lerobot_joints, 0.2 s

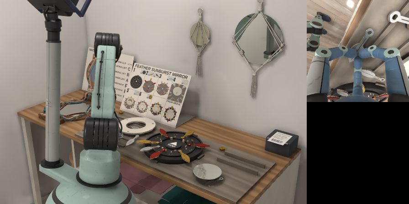R joints -44 36 110 -20 26 61, 323 327 31, 6 -1 -100, 100 1 6, 7, tips 0 -12 133, 10 6 133, -10 6 132. Torso joints 259. Base. Camera -857 -932 950, 71 59 -38, 64 -77 -2
{"j1.pos": -44.0, "j2.pos": 36.5, "j3.pos": 110.4, "j4.pos": -20.5, "j5.pos": 26.2, "j6.pos": 61.3, "grip.pos": 5, "thumb_x.pos": 0.0, "thumb_y.pos": -11.8, "thumb_z.pos": 132.6, "index_x.pos": 9.7, "index_y.pos": 5.5, "index_z.pos": 132.5, "middle_x.pos": -9.6, "middle_y.pos": 5.7, "middle_z.pos": 132.2, "t1.pos": 259.4, "forward.pos": 0.0, "left.pos": 0.0, "turn_left.pos": 0.0}

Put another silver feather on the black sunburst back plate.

{"j1.pos": -44.3, "j2.pos": 37.8, "j3.pos": 110.9, "j4.pos": -24.2, "j5.pos": 24.2, "j6.pos": 65.3, "grip.pos": 5, "thumb_x.pos": 0.0, "thumb_y.pos": -11.7, "thumb_z.pos": 132.7, "index_x.pos": 9.6, "index_y.pos": 6.2, "index_z.pos": 132.6, "middle_x.pos": -9.9, "middle_y.pos": 5.6, "middle_z.pos": 131.8, "t1.pos": 259.4, "forward.pos": 0.0, "left.pos": 0.0, "turn_left.pos": 0.0}
